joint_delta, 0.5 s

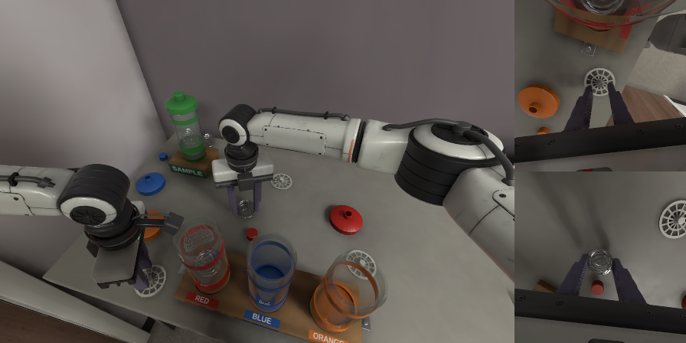R joints 84 -2 -96 65 87 -82 52, 490 54 32, 0 0 -100, 26 -97 0, 48. L joints 99 57 -116 134 81 -81 2, 304 251 42, -4 13 -99, -97 -26 0, 29. Torso joints 393. Base. Head 3 45. Camera 151 4 514, 70 4 -71, 5 -100 0

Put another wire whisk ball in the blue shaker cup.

R577530551573548426538488 L502500501501502499501500 T499 B500500500
